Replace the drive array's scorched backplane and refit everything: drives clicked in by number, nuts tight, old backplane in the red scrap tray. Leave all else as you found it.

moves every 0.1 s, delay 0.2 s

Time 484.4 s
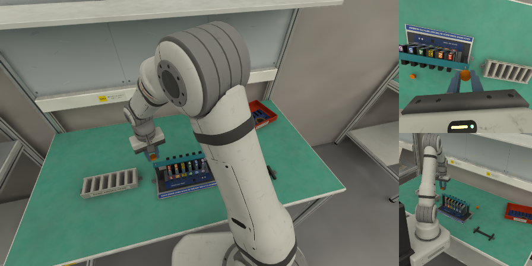C547 R454650357501600500413501451023e500529305

hold
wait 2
R501513501500499501500
R501524502500498502500
R500519502
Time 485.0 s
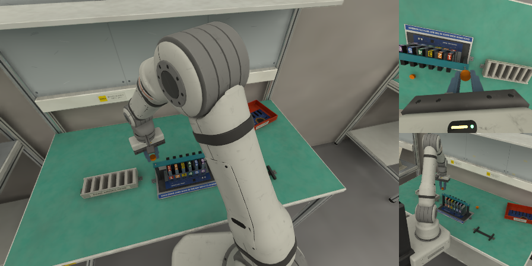C547 R454650356501600500413501451023e500529305

hold
hold
hold
R500500501
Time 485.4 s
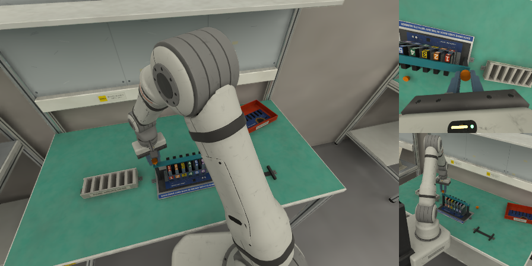C547 R454657357500600500414499449023e498531308

hold
hold
R500499501
hold
hold
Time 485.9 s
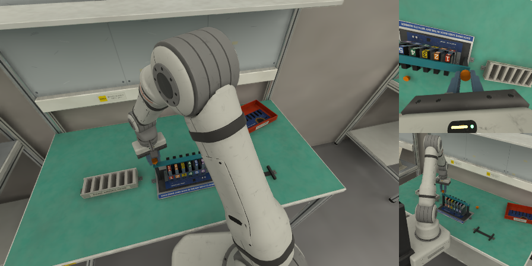C547 R454657357499600500414499449023e498531308

hold
R501500499
R500501499500500499500
R500505499
R500509499500500499500
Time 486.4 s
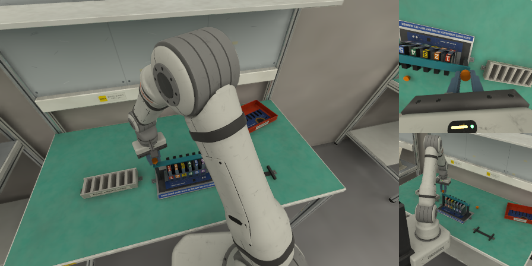C547 R455657357500600500414500449023e498531308

R500507500
hold
hold
R500503500500523500500
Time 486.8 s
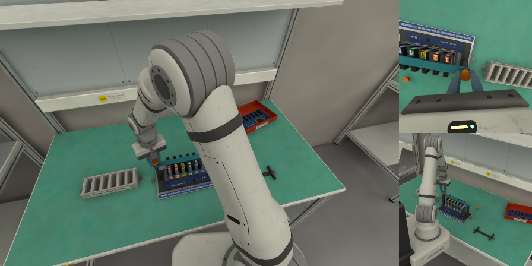C547 R454659357501600500414501449023e496532309

R500503500500547500500
R500503500500555500500
R500502500501556500500
R500502500501556500500
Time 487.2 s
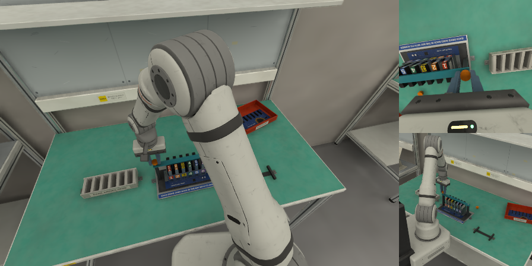C547 R454659357501600500400501491023e496532309

R500502500501556500500
R500502500500557500500
R501502500500557500500
R501502500501556499500
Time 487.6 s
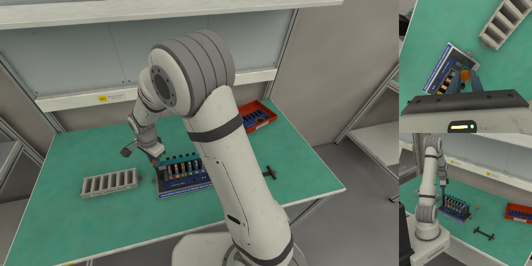C547 R454659357500600500426500567023e496532309

R501502500501556499500
R501502500501556500500
R501502500500557499500
R501501500500557499500
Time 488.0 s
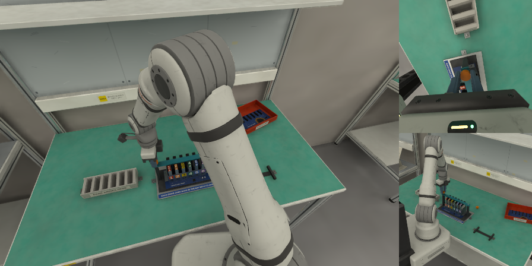C547 R454659357500600500501500600023e497532309

R501501500501556499500
R501501500500556499500
R501500500500556499500
R501500499500556499500
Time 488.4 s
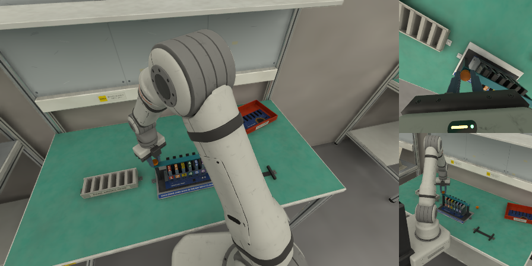C547 R454659357500600500575500566023e497532309

R500500499500556499500
R500499499500556499500
R500499499500556499500
R500499499500555499500
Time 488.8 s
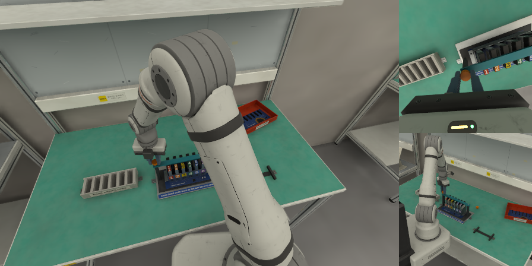C547 R454659357500600500599500488023e497532309

R500498499500555499500
R500498499500556499500
R500498499500556500500
R500497500500556500500
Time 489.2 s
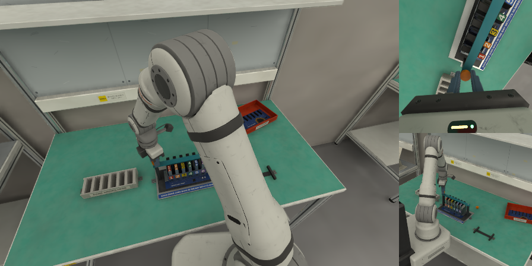C547 R454659357500600500558500419023e497532309

R500497500500556500500
R500497500500556500500
R500496500500552500500
R500496500500532500500
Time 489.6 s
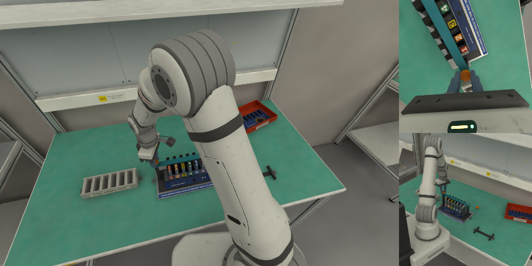C547 R455659357501600500478501402023e497532309

R500496500500511500500
R500496500500502500500
hold
hold
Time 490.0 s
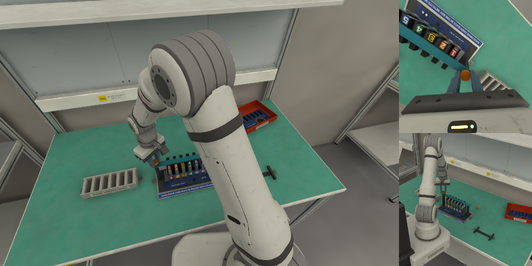C547 R455659357501600500443501418023e497532309

R500496500500500500510
R500496500500500500506
hold
hold
R500502499500496500500
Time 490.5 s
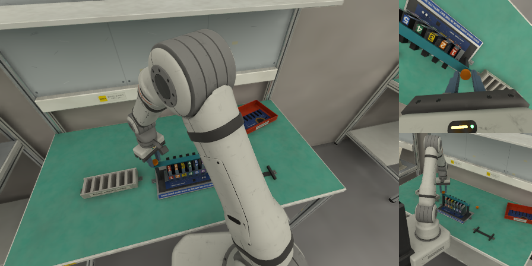C547 R454658357501600500442501418029e497532309

R501501499500476500500
R501500500500456500500
R500500500499447500500
R500501500499445500500
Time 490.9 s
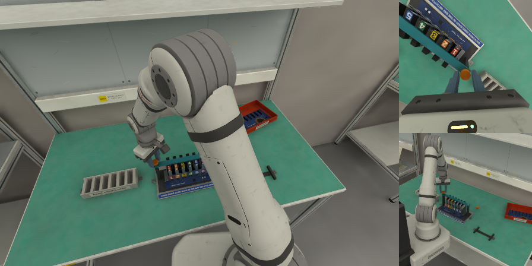C547 R454658357501600501455501411029e497532308

R500501500500444500500
R500500500500444500500
R500500499500444500500
R500500500500445500500
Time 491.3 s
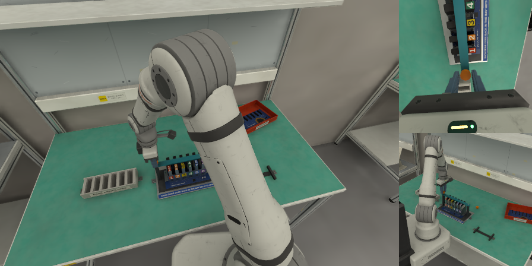C547 R454659357501600500534500406029e497532309

R500500500500445500500
R500500500500444500500
R500500500500444500500
R500500500500444499500
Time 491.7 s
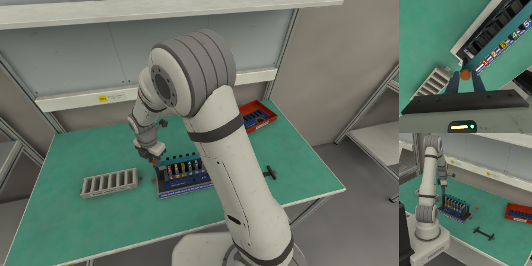C547 R454659357500600500593500462029e497532309

R500500500500445499500
R500500500499445500500
R500500500499444500500
R501500500500444500500
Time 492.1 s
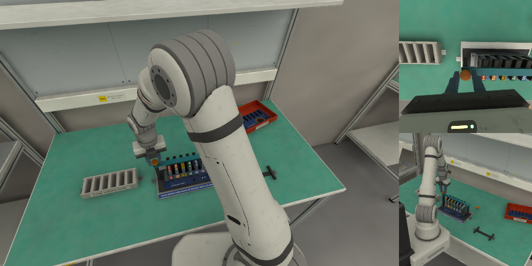C547 R454659357501600501590499544029e497532309

R500500499500444500500
R500500499500445500500
R500500500500445500500
R500500500500444500500
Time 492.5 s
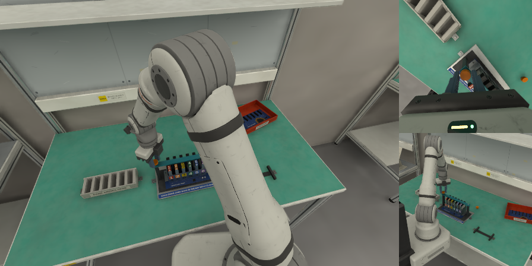C547 R454659357501600500527500596029e497532309

R500500500500444500500
R500500500500445500500
R500501500500445500500
R500500500500444500500
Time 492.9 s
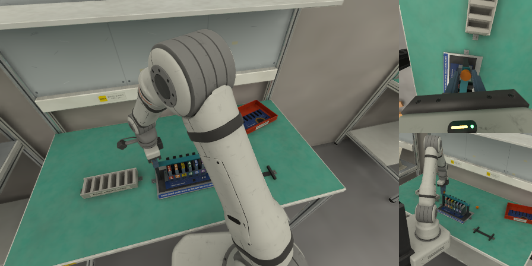C547 R454659357500600500447500585029e497532309

R500500500500444500500
R500500500500444500500
R500500500500445500500
R500500500500449500471
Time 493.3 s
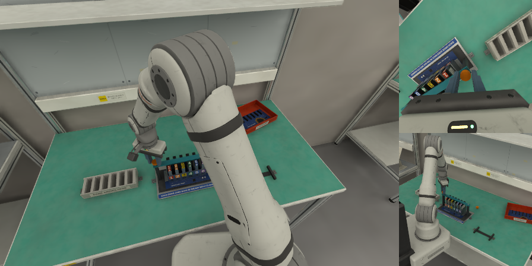C547 R454659357500600500402500518029e497532309

R500500500500467500500
hold
hold
R500500500500504500500
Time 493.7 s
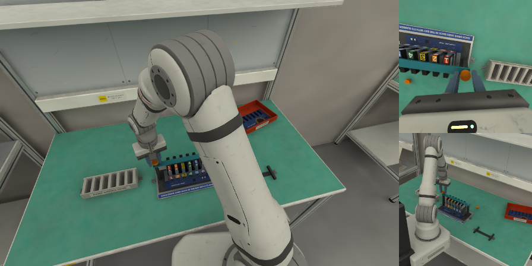C547 R454659357500600500413501451025e496532309

R500500500500523500500
R500500500500544500500
R500500500500554500500
R500500500500556500500
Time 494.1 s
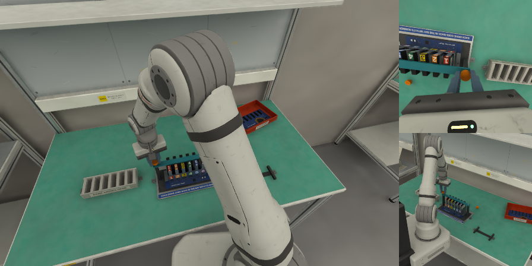C547 R454659357501600500407501462023e497532309

R500500500500556500500
R500500500500555500500
R500500500500555500500
R500500500500556500500
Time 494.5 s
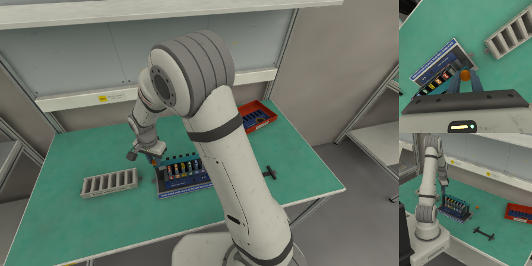C547 R454659357501600500409500542023e496532309

R500500500500556500500
R500500500500556500500
R500500500500555500500
R500500500500555499500
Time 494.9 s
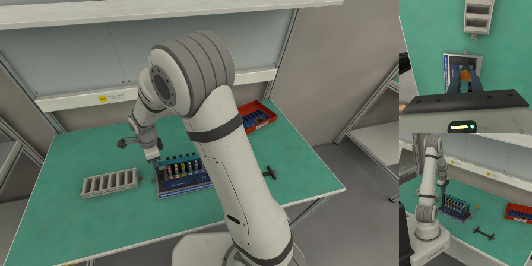C547 R454659357500600500471500596023e496532309

R500500500500556499500
R500500500501556499500
R500500500501555499500
R500500500500555499500
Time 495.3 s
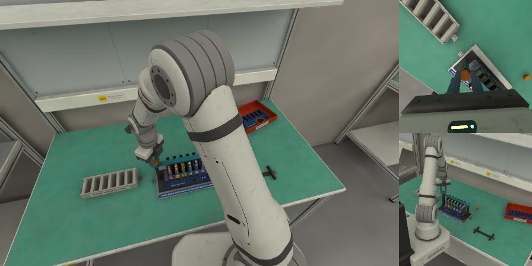C547 R454659357500600500551500586023e496532309

R500500500500556499500
R500500500500556499500
R500500500500556499500
R500500500500556499500
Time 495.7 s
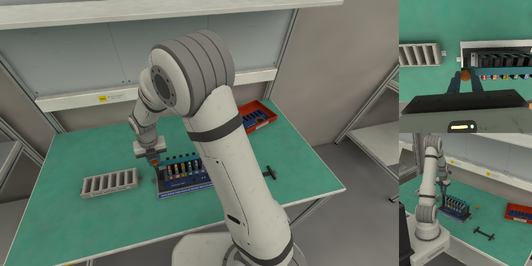C547 R454659357500600500598500520023e496532309

R500500500500555499500
R500500500500555499500
R500500500500556499500
R500500500500556499500
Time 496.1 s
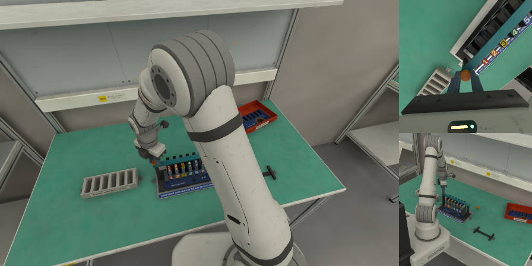C547 R454659357500600500580500440023e497532309

R500500500500556499500
R500500500500555499500
R500500500500555499500
R500501500500552499500
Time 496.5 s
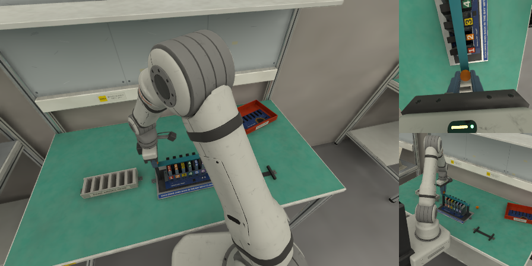C547 R454660357500600500509500400023e496532309

R500500500500533499500
hold
hold
R500500500500500499500
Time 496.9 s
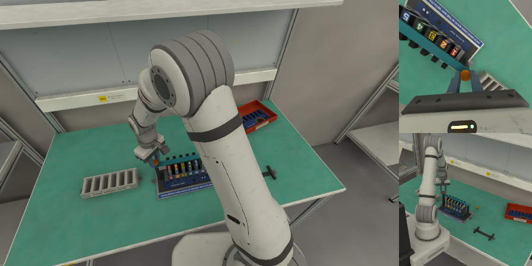C547 R454660357500600500443500418023e496532309

R500500500500500499510
R500500500500500499506
hold
hold
